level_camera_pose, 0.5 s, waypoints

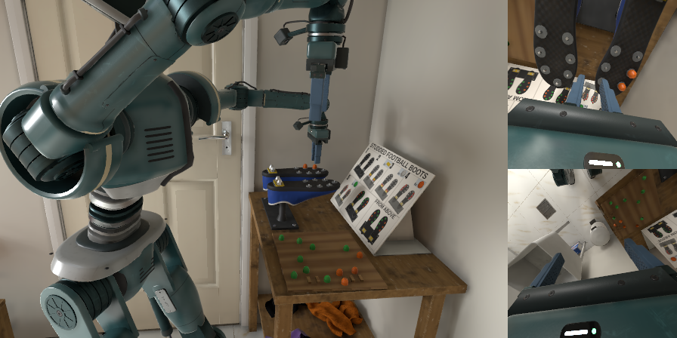R 128 95 656, 0 100 0, 28 0 96, 110. L 242 365 1224, 1 100 0, -11 0 99, 28. Base. Camera 583, 1 32 95, 100 -2 0
R532524414500600500528500596110 L561591556501600500489500599028 B500500500

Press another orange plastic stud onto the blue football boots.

L573600509501600500489501599028
